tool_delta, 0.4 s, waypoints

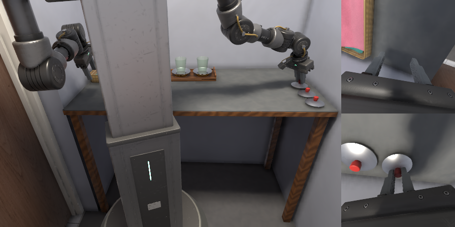R 608 471 1029, 35 92 16, -41 0 91, 17. L -394 380 1026, 3 94 34, -9 34 -94, 61. Base. Camera 511, -3 52 85, 100 5 0

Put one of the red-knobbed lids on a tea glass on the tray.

R502523437499500499493 L500500500500500500500 B500500500
